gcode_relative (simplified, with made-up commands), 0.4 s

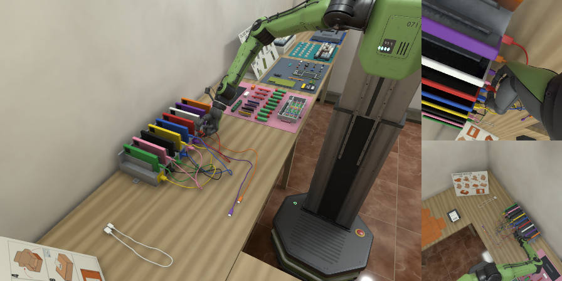R 333 -573 89, 98 -13 -14, -13 6 -99, 1, tips 20 36 107, 20 57 107, 6 45 62, -10 43 56. Base. Camera 1050 6 789, -63 -45 -63, -56 83 -2

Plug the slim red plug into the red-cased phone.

G91 G1 X0.3 Y-2.9 Z0.5 A0.1 B-0.7 C0.9 S0.0
